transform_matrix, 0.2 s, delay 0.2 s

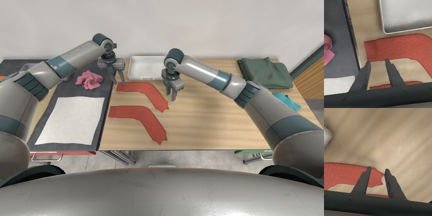R 567 -51 877, 0 -1 -100, -83 -55 1, 40. L 671 265 876, -1 -1 -100, 1 -100 1, 42. Base. Head 0 60. Camera 124 1 1509, 50 0 -87, 0 -100 0
right matrix: 0.551 -0.835 -0.002 0.567 -0.835 -0.551 -0.008 -0.051 0.005 0.006 -1.000 0.877; gripper: 0.040
left matrix: 1.000 0.007 -0.008 0.671 0.006 -1.000 -0.012 0.265 -0.008 0.012 -1.000 0.876; gripper: 0.042
base: 0.000 0.000 0.000
head: 0.001 1.045

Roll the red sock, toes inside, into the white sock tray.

right matrix: 0.559 -0.829 -0.001 0.542 -0.829 -0.559 -0.003 -0.005 0.002 0.003 -1.000 0.840
left matrix: 1.000 0.006 -0.001 0.690 0.006 -1.000 -0.005 0.275 -0.001 0.005 -1.000 0.840; gripper: 0.040
